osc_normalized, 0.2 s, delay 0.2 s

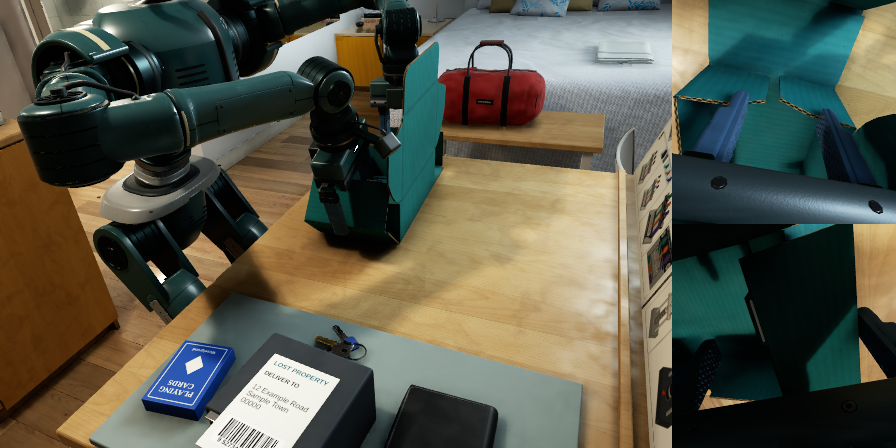R 449 -124 76, 1 29 -96, 1 -96 -29, 110. L 457 107 82, 3 -6 -100, 100 0 3, 57. Base. Camera 743 -763 450, -39 77 -51, 91 41 -8

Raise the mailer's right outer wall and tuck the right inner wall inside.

[-0.004, 0.117, 0.048, 0.153, 0.004, -0.003, -0.73, 0.000, 0.000, 0.000, 0.000, 0.000, 0.000, -0.05, 0.000, 0.000, 0.000]
